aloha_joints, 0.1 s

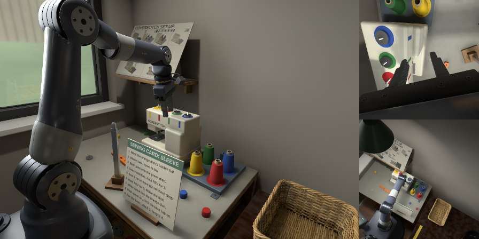R joints -7 21 77 -4 72 -102, 530 47 272, 18 -4 -98, -92 -35 -16, 48. Torso joints 421. Base. Camera -62 -491 520, 73 59 -33, 64 -77 4
[-0.129, 0.370, 1.337, -0.066, 1.259, -1.779, 0.43, 0.421, 0.000, 0.000, 0.000]

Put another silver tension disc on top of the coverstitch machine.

[-0.254, 0.287, 1.519, -0.150, 1.109, -1.753, 0.43, 0.421, 0.000, 0.000, 0.000]
